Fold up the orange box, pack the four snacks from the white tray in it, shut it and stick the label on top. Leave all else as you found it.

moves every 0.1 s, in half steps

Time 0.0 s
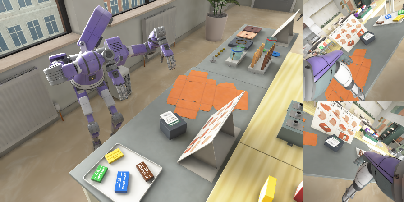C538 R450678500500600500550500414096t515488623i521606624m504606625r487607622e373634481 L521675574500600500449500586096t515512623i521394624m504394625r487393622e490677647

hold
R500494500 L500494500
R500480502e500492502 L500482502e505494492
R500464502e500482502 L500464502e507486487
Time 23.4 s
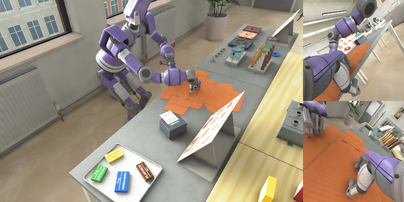C538 R571727564501600500559499581026t516518606i516574607m506544574r490540566e487678544 L537729600509588454484547587026t516481606i516425607m506456574r490460566e519693717

Ri499504503 L510502497
L514498495
L519496494500502502500
Ri498505503 L519486494
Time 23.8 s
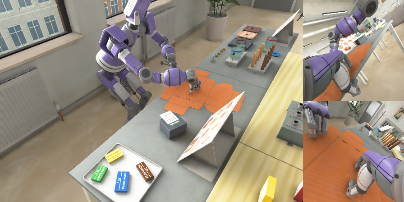C538 R571727564501600500559499581026t516518606i516574607m506544574r490540566e487678544 L539729599508588453485547587026t516481606i516425607m506456574r490460566e521692716

L514472495504500500500
L513460493508494501500
L519452490514488503500
Ri498506503 L523452488518482506500
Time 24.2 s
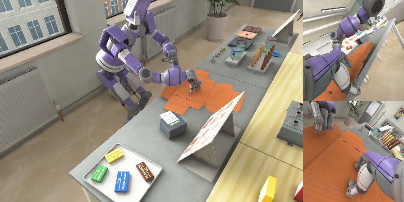C538 R571727564501600500559499581026t516518606i516574607m506544574r490540566e487677544 L542721598508591459480542589027t517483607i516425607m506456574r490460566e524692713

L531456487520476506500
L538462483522474506500t498498499
L542470482523474508500t497498499
Ri498506503 L546476480525474510500t497497498
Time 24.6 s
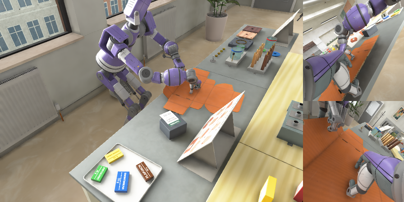C538 R572727564501600500559499581026t516519606i516575607m506544574r490540566e487677544 L549714596509596475462527589027t518483607i516425607m506456574r490460566e529695701

L548482478525474510500t496497498
Ri498506503 L550488478521476510500
L552494476517476510500e532486437
L554502477511476507500t498498499
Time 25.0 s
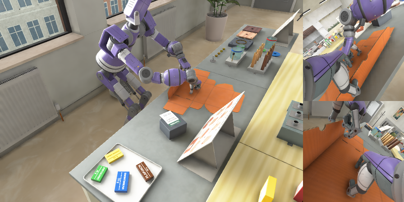C538 R572727564501600500559499581025t516519606i516575607m506544574r490540566e487677544 L557712593505599490447511584026t516482606i516425607m506456574r490460566e536694686

Rt500498501 L554510479506474503500
L546518482502476500500
Rt500497501 L539520485500480500500t499498499
Ri498505504 L521512494
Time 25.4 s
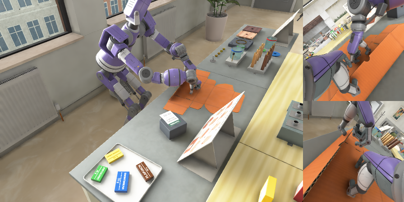C538 R572727564501600500559499581026t516519606i516576607m506544574r490540566e487677544 L567714589504600494433507574025t516481606i516425607m506456574r490460566e537694679

L496500504500504498500
L475484516500518498500t499499500
L462470527500526500500t499500500
L468460541500526500500
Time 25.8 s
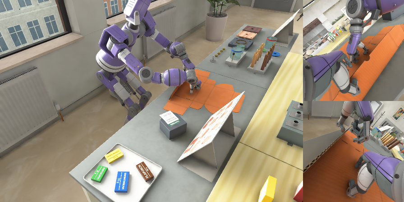C538 R572727564501600501559499581026t516519607i516575608m506544574r490540566e487677544 L563711592505600494439508579025t516480606i516425607m506456574r490460566e537693683

Rt501497501 L491456555498524500500t499500500
R494516499 L520462566498524502500t499500500
R494510499 L548472570500524502500
R492492501500504502500e489496485 L568486572498522500500t501501500
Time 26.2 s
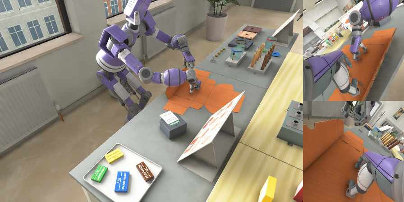C538 R572727564501600500559499581028t517517607i516576608m506544574r490540566e487677543 L567703605504600492454508588025t515480606i516425607m506456574r490460566e539686697

R490466501500510500500t500499500 L574500569498522500500
R483446488500514498500t499501499i499502500 L576508571498522500500
R471448469502516498500t499502499i501496497 L576512567498520500500
R459468446504516498500i501495497 L575522563498520500500
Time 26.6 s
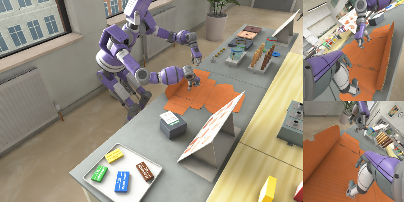C538 R568718561502600501566498575030t516517607i515580610m506544574r490540566e480676536 L583704620502599490468510594026t516481606i516425607m506456574r490460566e539679708

R450488425504516498500 L573532559498522498500
R445500415502518498500 L566544550498520498500
R445502413502518496500 L555556535498520498500
R444502411504518496500 L542558524500516498500
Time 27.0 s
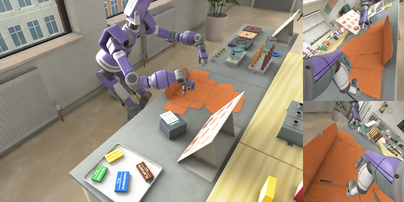C538 R556716544505600503575495565027t516518607i516576608m506544574r490540566e465678527 L597713631501599488483512598026t516481606i516425607m506456574r490460566e540679707

R442504409504516496500e429492466 L527544514500512498500
R444504411502516496500 L513524509
R443502413502518498500 L506510505
R445502415504518498500
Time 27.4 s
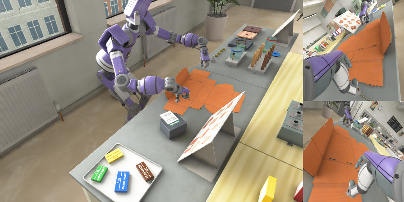C538 R544717525508600504583491555027t516518607i516576608m506544574r490540566e450676521 L601719633501599487488513598026t516481606i516425607m506456574r490460566e540680704

R445504413502516496500
R452504426502514496500
R465502447502510498500
R481502470500506500500
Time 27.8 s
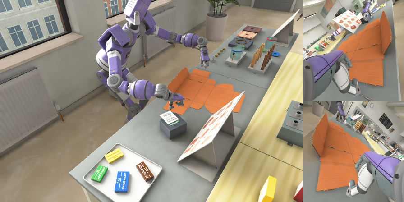C538 R534717509511599506588488546027t516518607i516576608m506544574r490540566e441674518 L601719633501599487488513598026t516481606i516425607m506456574r490460566e540680704

R493500487
hold
hold
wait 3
L498500500
